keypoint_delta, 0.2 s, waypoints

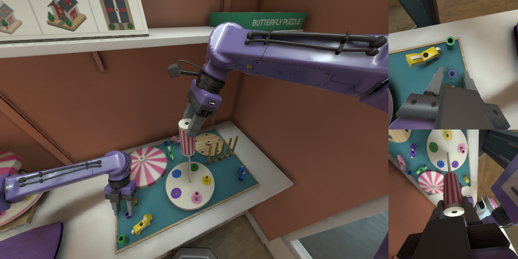R -17 250 289, -40 91 -12, 29 0 -96, 44. L -274 577 163, -1 88 -47, -100 0 2, 45. Base. Camera 1426, 0 67 74, 100 0 0

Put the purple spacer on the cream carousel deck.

R502508501499498496497498505 L501513498 B500500500
